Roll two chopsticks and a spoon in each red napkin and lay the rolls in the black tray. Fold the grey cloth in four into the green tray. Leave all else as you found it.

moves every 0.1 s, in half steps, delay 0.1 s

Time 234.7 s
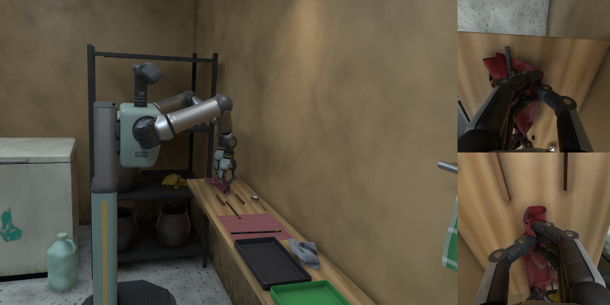C514 R508665750499600500402499478000t500494643i523505645m500511647r477505645e495553687 L499665794500600500596500528000t500507646i523503644m500490649r477502644e443563832

R524516509501494498500 L516518503500500500500
R523518508500496500500e506526512 L514518502
R515514505i500499500e508526506 L510514502
R506508501501498498500e504512502 L504508500
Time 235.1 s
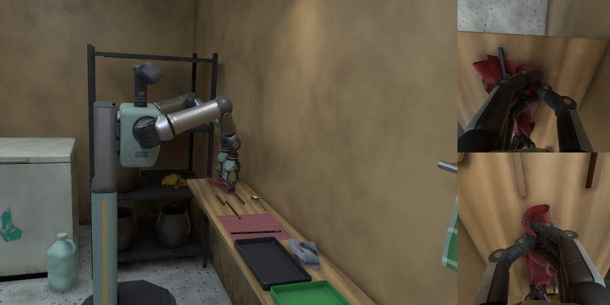C514 R513668753500600500404500473000t500494643i523504645m500511647r477504644e495557690 L503669795500600500596500528000t500507646i523503644m500490649r477502644e445565830

Re501502498
L496500498
hold
hold
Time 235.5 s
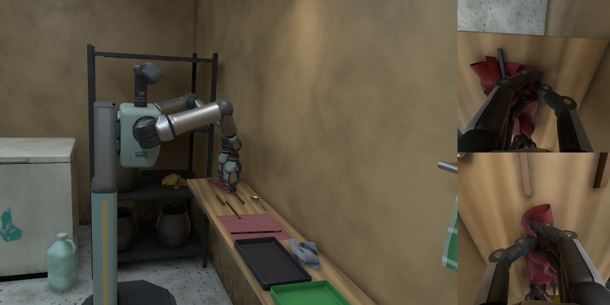C514 R514669753500600500404500472000t500494643i523503645m500511647r477504644e496558690 L504670795500600500596500528000t500507646i523503644m500490649r477502644e446566829

hold
hold
hold
hold
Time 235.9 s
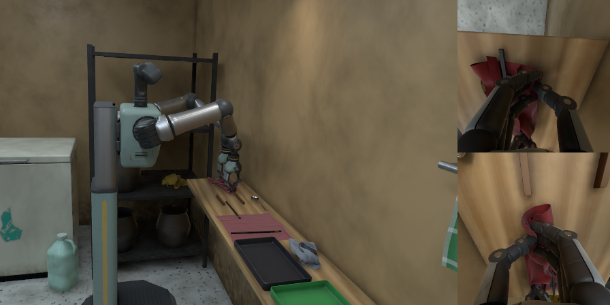C514 R515669753500600500404500472000t500494643i523503645m500511647r477504644e496558690 L504670795500600500596500528000t500507646i523503644m500490649r477502644e446566830

hold
hold
hold
hold
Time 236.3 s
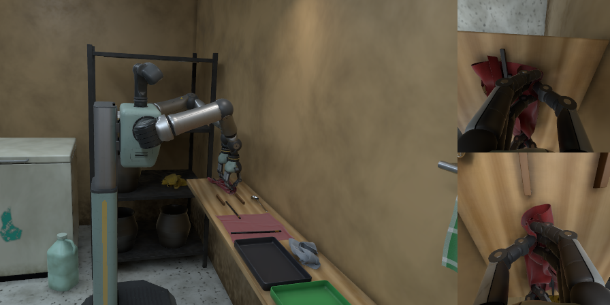C514 R514669753500600500404500472000t500494643i523503645m500511647r477504644e496558690 L504670795500600500596500528000t500507646i523503644m500490649r477502644e446566830

hold
hold
hold
hold
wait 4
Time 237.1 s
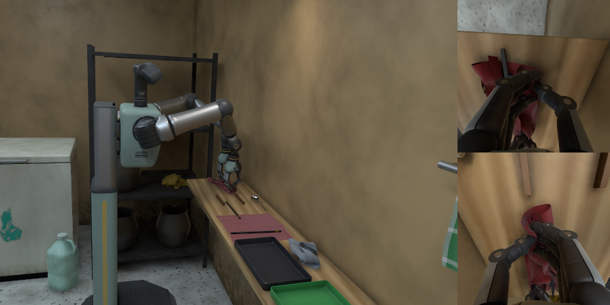C514 R514669753500600500404500472000t500494643i523503645m500511647r477504644e496558690 L504670795500600500596500528000t500507646i523503644m500490649r477502644e446566830

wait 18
Lt500488494
Rt500504498i500502500m500494498r500501501 Lt500492495i500497500m500510496r500497500
Rt500498501i500505501m500497499r500504502 Lt500499498i500491502m500504497r500491502
Rt500495502i500506502m500499500r500506502 Lt500505499i500488502m500500498r500488502
Rt500494502i500505502 Lt500505500i500490502r500490502
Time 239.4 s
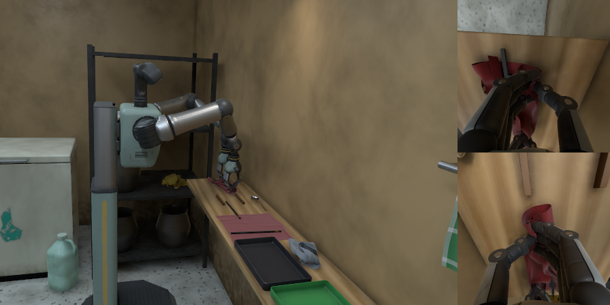C514 R514669753500600500404500472000t500492644i523507646m500510647r477507646e496558690 L504670795500600500596500528000t500508645i523496646m500490648r477495646e446566830

Lt500505501
Lt500503500
Rt500499500 Lt500501500
Rt500498500i500502500m500501500r500502500 Lt500501500i500498500m500499500r500498500
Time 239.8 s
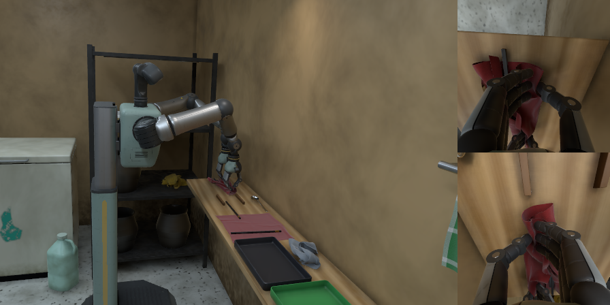C514 R514669753500600500404500472004t500488645i523510647m500510647r477510646e496558690 L504670795500600500596500528005t500512645i523490647m500490647r477490647e446566830

Rt500498500i500503500m500503500r500503500 Lt500502500i500497500m500497500r500497500
hold
hold
Rt500498500i500501500r500501500 Lt500502500i500499500
Rt500497500i500502500m500502500r500503500 Lt500503500i500497500m500497500r500498500
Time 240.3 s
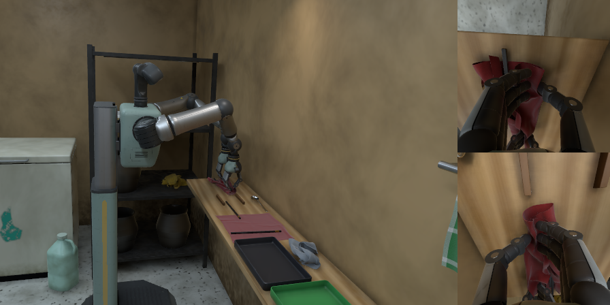C514 R514669753500600500404500472009t500486645i523513647m500513647r477513646e496558690 L504670795500600500596500528010t500515645i523487647m500487647r477487647e446566830

Ri500502500r500502500 Lr500498500
Li500498500m500498500
Ri500501500m500501500r500501500 Lr500499500
Rt500497500i500503500m500503500r500503500 Lt500503500i500497500m500497500r500497500
hold
Rt500498500 Li500498500m500498500
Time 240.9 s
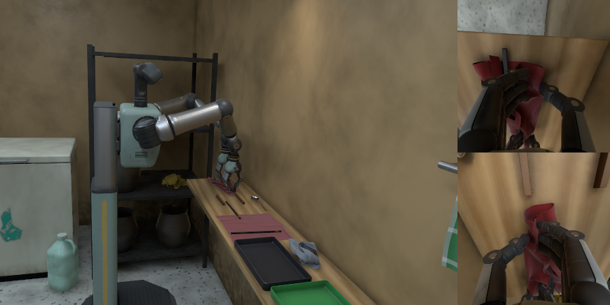C514 R514669753500600500404500472014t500483645i523515647m500515647r477515646e496558690 L504670795500600500596500528015t500517645i523484647m500484647r477485647e446566830

hold
R498498499t500497500i500503500m500504500r500503500 L497492496t500504500i500496500m500496500r500496500
R498494499t500499500i500501500m500501500r500501500 L495484497t500502500i500499500m500499500r500498500
R496480498t500496500i500504500m500504500r500504500 L493472497t500504500i500496500m500496500r500496500
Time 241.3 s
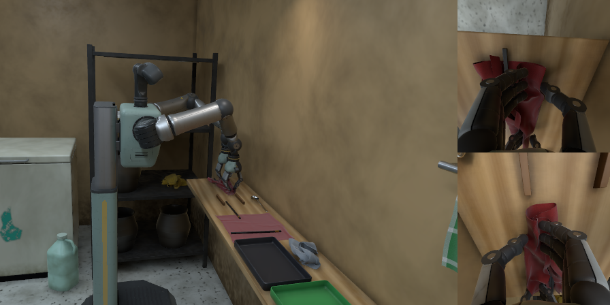C514 R515669753500600500404500472019t500481645i523517647m500518647r477517646e496558690 L503669795500600500596500528020t500520645i523482647m500482647r477482647e446565830

R495468496t500499500i500501500m500501500r500501500 L491464496t500501500i500499500m500499500r500499500e493472497
R493462497t500496500i500504500m500504500r500504500 L485458490t500504500i500496500m500496500r500496500e489470499
R486460496t500499500i500501500m500501500r500501500 L476458484t500501500i500499500m500499500r500499500
R478454494t500496500i500504500m500504500r500504500 L468456478t500504500i500496500m500496500r500496500
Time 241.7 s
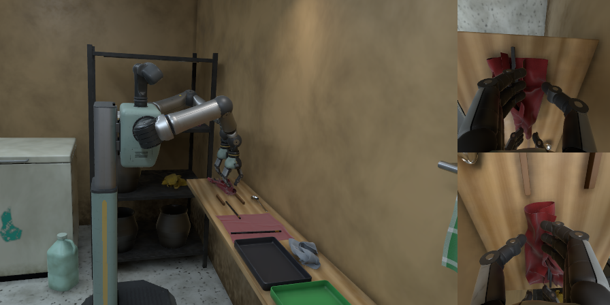C514 R514663753500600500404501472024t500478645i523520647m500520647r477520646e495554688 L502662794500600500596500528026t500523645i523479647m500479647r477479647e443560830

R474452494t500499500i500501500m500501500r500501500 L464456474t500501500i500499500m500499500r500499500
R472456493t500496500i500504500m500504500r500504500 L466460473t500504500i500496500m500496500r500496500
R475464492t500493500i500506500m500506500r500507500 L473468478t500507500i500494500m500494500r500493500
R486478496t500490500i500510500m500509500r500510500 L484482488t500510500i500490500m500490500r500490500
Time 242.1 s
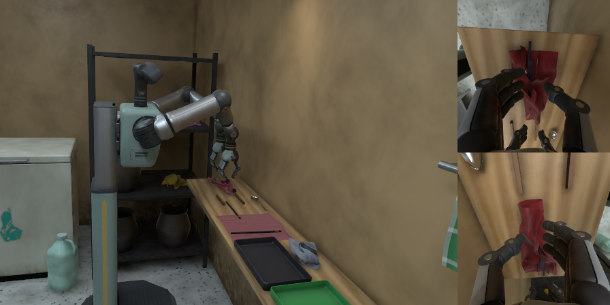C514 R508651752501600500404501472031t500475645i523524647m500524647r477524647e493546684 L494651789501600500596499528033t500526645i523475647m500475647r477475647e438554832

R496494498t500488500i500511500m500511500r500511500 L494496495t500512500i500489500m500489500r500489500
Rt500488500i500512500m500512500r500511500 Lt500512500i500488500m500488500r500489500
Rt500488500i500511500m500512500r500511500 Lt500511500i500490500m500490500r500490500
hold
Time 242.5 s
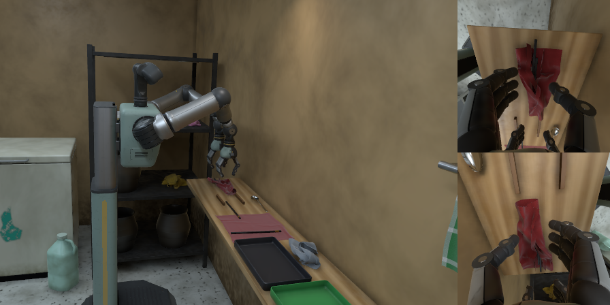C514 R507650752500600500404500472056t500463645i523537647m500537647r477537647e492545684 L493650788500600500596500528059t500538645i523462647m500462647r477462647e438554832

hold
hold
R497516496502500496500t500502500i500498500m500498500r500498500 L506514507499500502500t500498500i500502500m500502500r500502500
R495532491502500490500t500506500i500494500m500495500r500494500 L512528517t500494500i500506500m500506500r500506500
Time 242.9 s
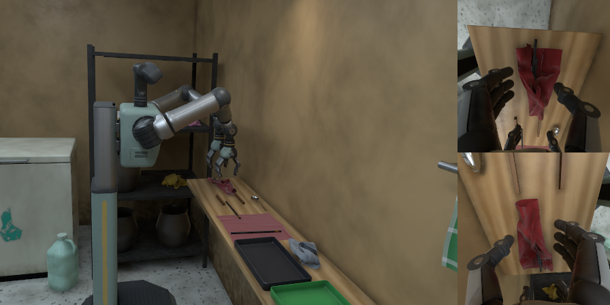C514 R507650752500600500404500472069t500456645i523542647m500543647r477542647e492545684 L493650788500600500596500528068t500544645i523458647m500458647r477458647e438554832

R496540489504500486500t500509500i500491500m500491500r500491500 L518538524501500503500t500491500i500509500m500509500r500509500
R496544489505500485500t500511500i500489500m500489500r500489500 L518542528500500504500t500489500i500511500m500511500r500511500
R495544491504500486500t500512500i500489500m500489500r500489500 L515542525t500488500i500511500m500511500r500511500
R494538493503500493500t500512500i500488500m500488500r500488500 L512540521499500502500t500488500i500511500m500511500r500512500e510516498
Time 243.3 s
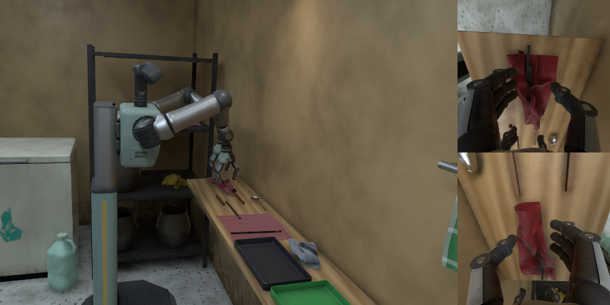C514 R507659750511599503404511473050t500465645i523532647m500533647r477532647e495549683 L497658794497600499596503528049t500535645i523468647m500468647r477468647e441560832

R495530496502500496500t500513500i500488500m500488500r500488500 L507536512t500488500i500512500m500512500r500512500
R497524496t500506500i500494500m500494500r500495500 L502532505t500488500i500511500m500511500r500511500
R496520498t500506500i500494500m500494500r500495500e499506506 L499524502t500495499i500503499m500503499r500503499
R496516498t500506500i500494500m500493500r500495500 L497520501i500502499m500502499r500502499
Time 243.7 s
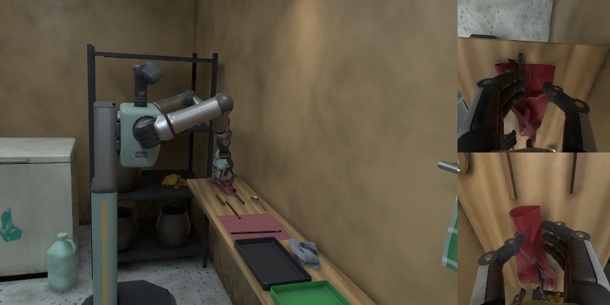C514 R507664749513599504405514473028t500477646i523521647m500522647r477521647e496552683 L498665796496600499596504528026t500523645i523480647m500480647r477480647e443562831

R498508499t500506500i500494500r500495500 Lt500497500i500503500m500503500r500503500
R499504497t500506499i500494499m500493499r500495499 Lt500496499i500503500m500503500r500502500
Rt500506499i500494499m500493499r500495499 Lt500499500i500501500m500501500r500501500
Rt500506500i500495500r500495500 Lt500499500i500501500m500501500r500501500
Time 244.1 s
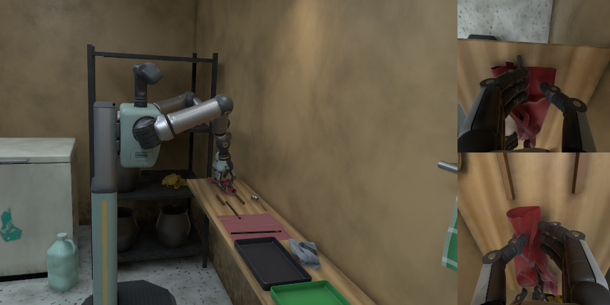C514 R506667749513599504405514473015t500482645i523515647m500515647r477516647e496553684 L498668797496600499596504528019t500519645i523483647m500483647r477483647e443564832

Rt500505500 Lt500496499i500503499m500503499r500503499
Ri500498500r500496500 Lt500499500i500501500m500501500r500501500
Rt500503499i500498499m500498500r500499500 Lt500498500i500501500m500501500r500501500
Rt500506497i500496498m500496499r500497499 Lt500501500i500499500m500499500
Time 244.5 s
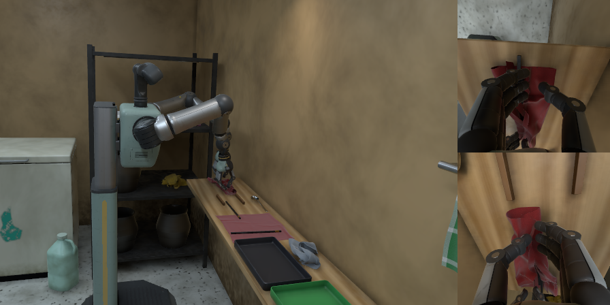C514 R506667749513599504405514473004t500488645i523510647m500510646r477511646e496553684 L498668797496600499596504528015t500517644i523485646m500485646r477484646e443564832

Rt500499500i500501500m500501500r500499500 L498504499
R498500499 L496508500
R498498499499500502500i500503501r500501501 L493512501i500501500m500500501
L492514503i500501500m500501500
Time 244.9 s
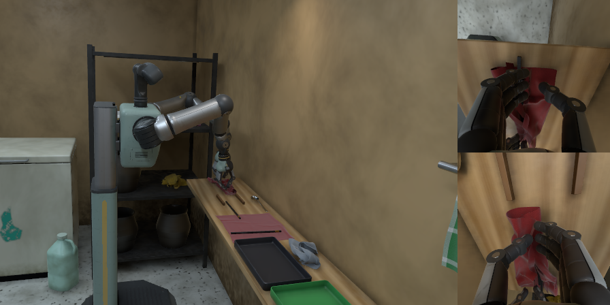C514 R506666749513599504405513473004t500489645i523510646m500510646r477510646e496553684 L498669797496600499596504528016t500518644i523484646m500484646r477485646e443565832

R501498498499500502500t500498500i500502500m500502500r500502500 L495512502i500499500m500499500
R501498498 L498510499t500497500i500501500m500501500r500501500
R498498499501500503500t500498500i500502500m500502500r500502500 L498510499t500500501m500501500
R498498499500500504500 L498508499t500497500i500503500m500504500r500503500
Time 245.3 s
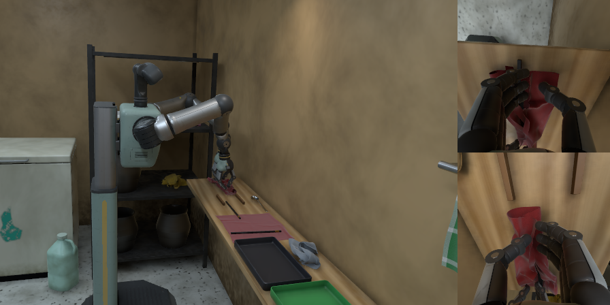C514 R507666749512599503405512473007t500487645i523512646m500512646r477512647e496552684 L497671797496600499596504528015t500517644i523485646m500484647r477485646e443566832

R499498497t500498500i500502500m500502500r500502500 L499506497t500501500i500499500m500501500r500499500
R499498497499500502500 L499506497t500496499i500502500m500502500r500502500
R498496499498500504500t500498500i500502500m500502500r500502500 Lt500492497i500504499m500504499r500504499
R498496499498500504500 L498502499t500489496i500505498m500505498r500505498
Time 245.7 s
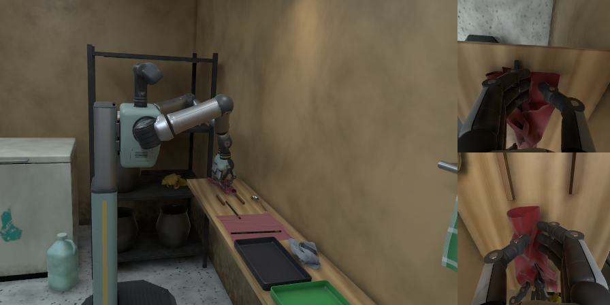C514 R506665749508600503404509473011t500485645i523514647m500514646r477514647e496552684 L497672797496600499596504528009t500514644i523487646m500487646r477487646e443567832

R498498499t500498500m500502500 Li500505499r500505499
R499498497499500502500i500501500r500501500 Li500503499m500503499r500503499
R501496498500500504500t500498500i500502500r500502500 Li500502500r500502500
R500496500500500504500m500501500 Lt500497500i500502500m500503500r500502500
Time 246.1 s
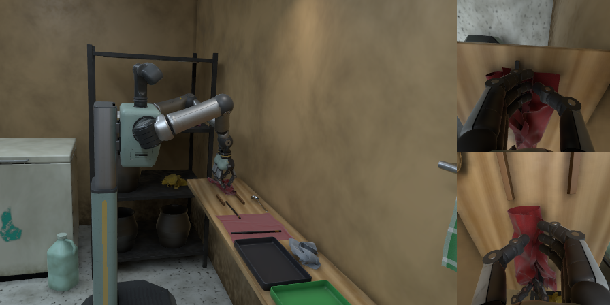C514 R507664749506600502404506472014t500483645i523515647m500516646r477515647e496552684 L497672797496600499596504528000t500507641i523491645m500490645r477492645e443567832

R498498499498500504500t500498500i500502500m500502500r500502500 Lt500497499
Lt500496499m500504499
R499498497499500502500t500498500i500502500m500502500r500502500 Li500502500m500505499r500502500
R499498497498500504500i500501500r500501500
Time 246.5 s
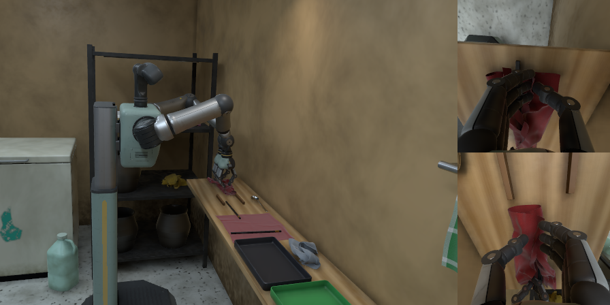C514 R506663749504600501404504472018t500481645i523517647m500517646r477517647e496552684 L497672797496600499596504528000t500506642i523493645m500490646r477494645e443567832

R499496497t500498500i500502500m500501500r500502500 Lt500496499
R498498499499500502500i500501500m500501500r500501500 L499498497t500495498m500506498
R500498500501500503500t500498500i500502500m500502500r500502500 L501492498501500498500i500501500r500501500
Ri500501500 L504480497502500496500
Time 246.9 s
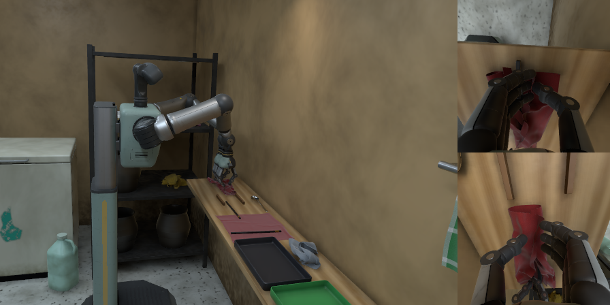C514 R507663750502600501404502472021t500480645i523519647m500519646r477519647e496552684 L498672797497600499596503528000t500506642i523494645m500490647r477495645e443566832

R499498497499500502500t500498500i500502500m500502500 L504474497502500496500t500495498
Ri500501500r500501500 L505474498502500496500i500501500r500501500
R499500497499500502500 L505480498500500496500
Lm500507498
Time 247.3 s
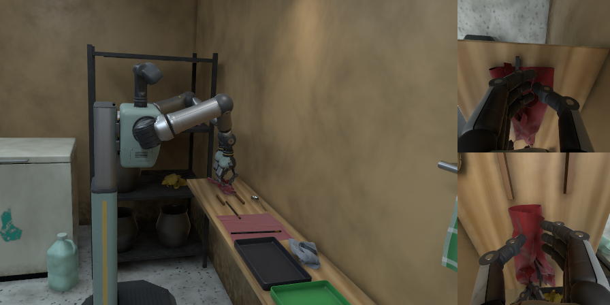C514 R507662749500600500404500472025t500478645i523520647m500520646r477520647e496552684 L499666797500600500596500528000t500506642i523495645m500490647r477496645e442563833

L498500499500500500500t500494498
R498500499
Li500501500r500501500
L499500497m500508497
hold
Lt500494497i500501499r500501499
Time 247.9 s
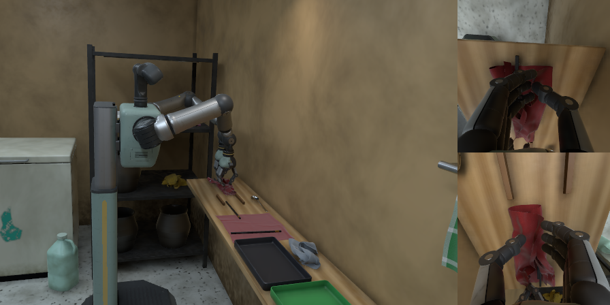C514 R507662749500600500404500472025t500478645i523520647m500521646r477520647e496552684 L499666797500600500596500528000t500506643i523496645m500489647r477497645e441563833

hold
hold
hold
hold
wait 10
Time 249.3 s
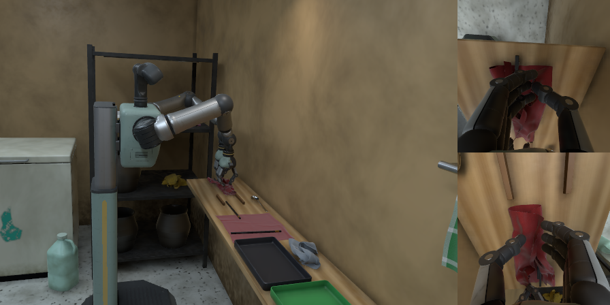C514 R507662749500600500404500472025t500478645i523520647m500521646r477520647e496552684 L499666797500600500596500528000t500506643i523497644m500489647r477498644e442563833

hold
hold
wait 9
R496506494499512502500t500501500i500499500m500499500r500499500
R494512490499522502500
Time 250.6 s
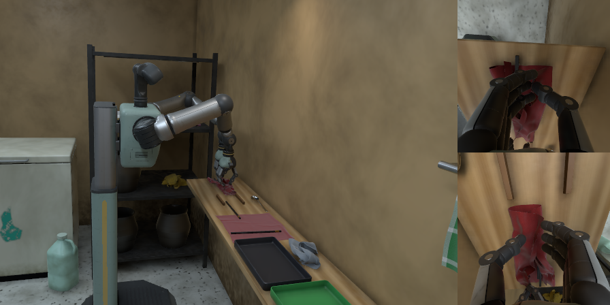C514 R506662749500600500404500473025t500478645i523520647m500521646r477520647e496552684 L499666797500600500596500528000t500506643i523497644m500489647r477498644e442563833

R493516488498528504500t500503499i500498499r500498499
R493518488498530504500t500501500i500499500m500499500r500499500
R494520488499526502500t500502500i500499500r500498500
R497522492500518500500t500505498i500498499m500498499r500497499
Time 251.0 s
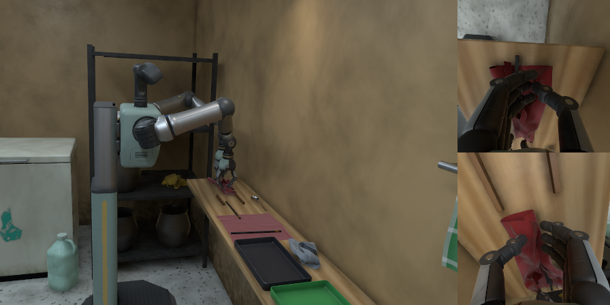C514 R505666747497600499400497494022t500479645i523519646m500519646r477519647e498556683 L499666797500600500596500528000t500506643i523497644m500489647r477498644e442563833

R498522495500510500500t500501500i500499500m500499500r500499500
R499522497500506500500t500503500i500498500m500498500r500498500
R498514499t500498501i500500501m500500501r500501500
Rr500501500
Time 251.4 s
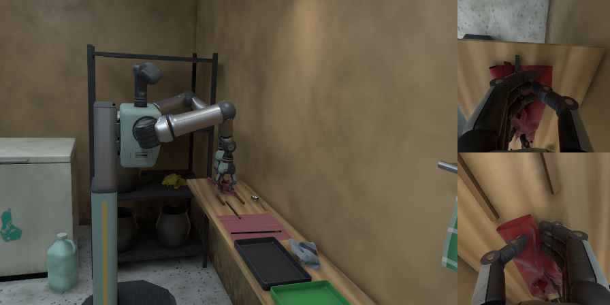C514 R505670746497600499400497502018t500482644i523517646m500518646r477517646e499560682 L499666797500600500596500528000t500506643i523497644m500489647r477498644e442563833

hold
Rt500501501i500499500m500498500r500499501
R501502498t500503499i500498499m500497499r500499500
Rt500508498i500495499m500495499r500496499
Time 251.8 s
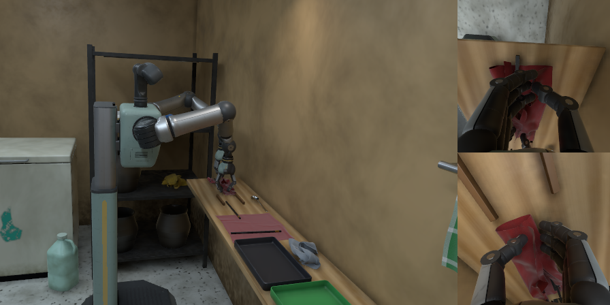C514 R505670746497600499400497502019t500481645i523517647m500518647r477517647e499560682 L499666797500600500596500528000t500506643i523497644m500489647r477498644e442563833

R499502497t500510496i500494498m500494498r500495498
hold
Rt500506498i500496499m500496499r500496499
Rt500504499
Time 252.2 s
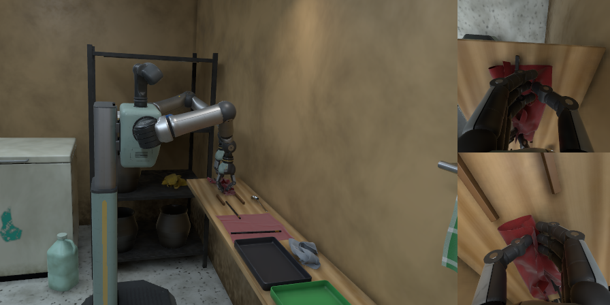C514 R505670746497600499400497502004t500490642i523512645m500512645r477513645e499560682 L499666797500600500596500528000t500506643i523497644m500489647r477498644e442563833

R501500498i500498500m500498500r500497500
Rt500503500i500498500m500498500
Ri500498500r500498500
R501502498i500498500m500498500r500498500
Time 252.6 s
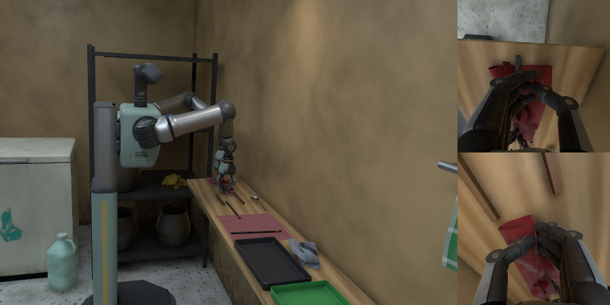C514 R506670746497600499400497502000t500493641i523509645m500510645r477510645e499560682 L499666797500600500596500528000t500506643i523497644m500489647r477498644e442563833

Rt500503500i500498500m500497500r500498500
Rt500503499i500498500m500496499r500498500
R498500499i500498500r500498500
Rt500504499i500498500m500495499r500498500
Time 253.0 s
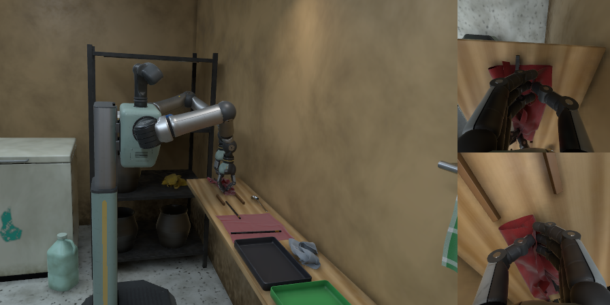C514 R506670746497600499400497502000t500494642i523507645m500510646r477508645e499560682 L499666797500600500596500528000t500506643i523497644m500489647r477498644e442563833

hold
Ri500498500r500498500
Rt500505498m500494498
R500500500i500498500
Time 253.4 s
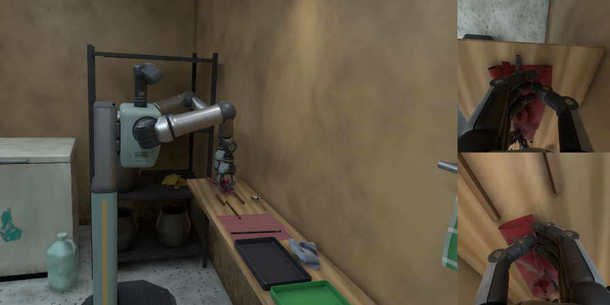C514 R506670746497600499400497502000t500494643i523505645m500510646r477506645e499560682 L499666797500600500596500528000t500506643i523497644m500489647r477498644e442563833

R502498501500496500500t500505498m500493498r500498500
R506488501501492498500
R512480503502488496500e491476505
R513478506502486496500t500506498i500499500
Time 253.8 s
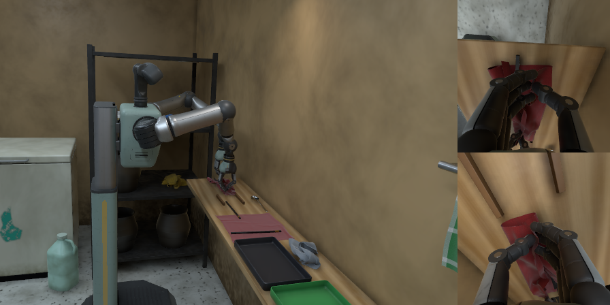C514 R507668747498600499400498498000t500494643i523504645m500510647r477504645e499559682 L499666797500600500596500528000t500506643i523497644m500489647r477498644e442563833

R513480506502486496500
R507488503m500492497r500499499
R503496499501498498500t500506497i500499499
hold
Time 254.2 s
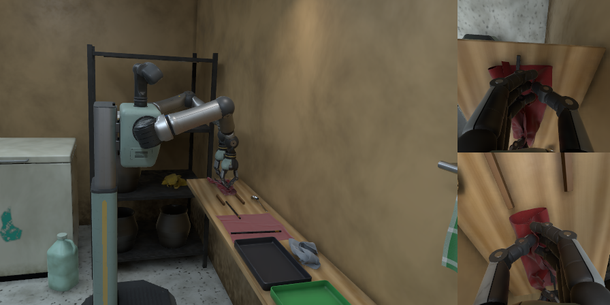C514 R510664748500600500401500490000t500495643i523503645m500511647r477503644e497555683 L499666797500600500596500528000t500506643i523497644m500489647r477498644e442563833

hold
hold
hold
hold
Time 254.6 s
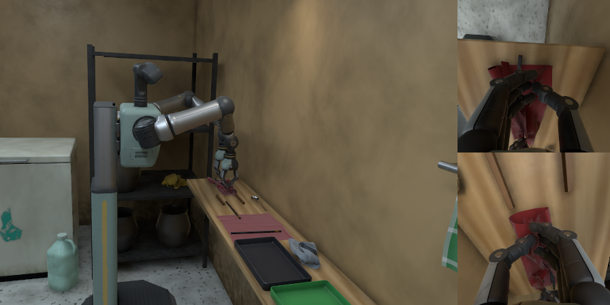C514 R510665748500600500401500490000t500495643i523502644m500511647r477503644e497555683 L499666797500600500596500528000t500506643i523497644m500489647r477498644e442563833

hold
hold
hold
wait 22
R506494501500494500500 L504494500
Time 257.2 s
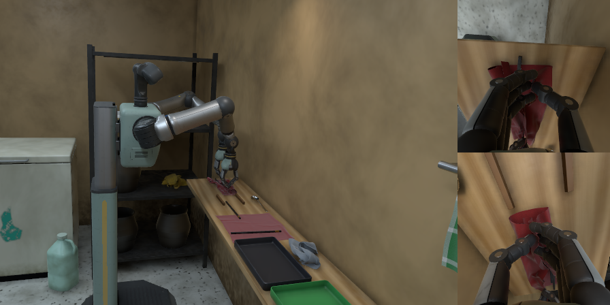C514 R510665748500600500401500490000t500495643i523502644m500511647r477503644e497555683 L499666797500600500596500528000t500506643i523497644m500489647r477498644e442563833

R516486503500490500500 L508486502
R522482504500488500500 L512482503
R524482505500488500500 L515482505
R526484506500488500500 L518484504
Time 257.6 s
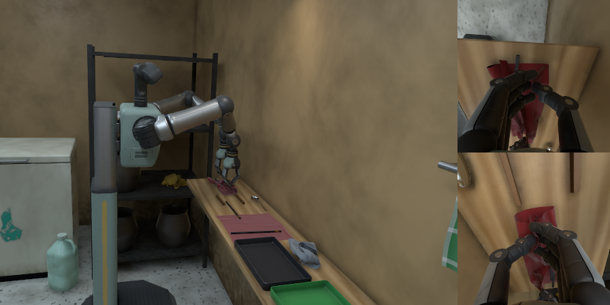C514 R513662749500600500401500484000t500495643i523502644m500511647r477503644e496553684 L501663798500600500596500528000t500506643i523497644m500489647r477498644e442562832

R526490506501490498500 L518490504
R528498507501492498500 L520496505501500498500
R531500508502494496500 L523498507502500496500e508492488
R531500508501496494500 L523498507503500495500
